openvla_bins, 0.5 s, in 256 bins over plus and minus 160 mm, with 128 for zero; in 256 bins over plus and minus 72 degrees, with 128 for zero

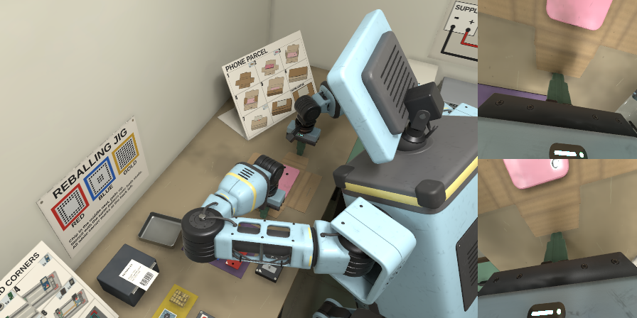R 231 -27 1425, 0 69 73, -88 -34 32, 0. L 81 178 1226, -1 71 71, 89 33 -32, 0. Base. Camera 1017, 0 -69 -72

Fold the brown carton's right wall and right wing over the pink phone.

125 119 111 128 128 128 1 128 128 126 128 128 128 0 128 128 128
